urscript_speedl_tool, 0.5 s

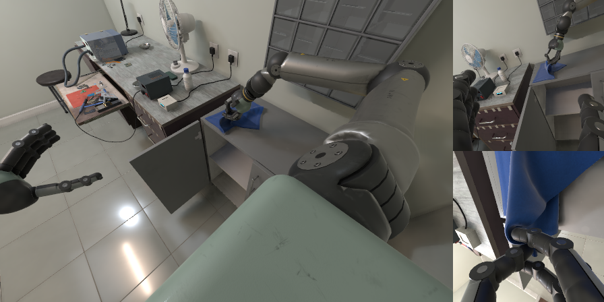R 9 476 610, -49 82 30, 55 56 -62, 1, tips 0 -3 142, 23 -10 141, 0 15 147, -23 -9 141. L -365 303 230, 55 8 83, 73 43 -53, 126, tips 0 76 145, 23 -74 147, 0 -74 147, -23 -74 147. Camera 1391, 0 78 63, 100 0 0

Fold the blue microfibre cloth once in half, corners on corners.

speedl(in_tool([0.018, -0.061, 0.131, -0.27, 0.11, -0.02]), a=5) # right
rq_move(255) # right
set_thumb([0.000, 0.000, 0.000]) # right
set_index([0.000, 0.000, 0.000]) # right
set_middle([0.000, 0.000, 0.000]) # right
set_ring([0.000, 0.000, 0.000]) # right
speedl(in_tool([-0.001, -0.001, 0.000, 0.00, 0.00, 0.00]), a=5) # left
rq_move(0) # left
set_thumb([0.000, 0.000, 0.000]) # left
set_index([0.000, 0.000, 0.000]) # left
set_middle([0.000, 0.000, 0.000]) # left
set_ring([0.000, 0.000, 0.000]) # left
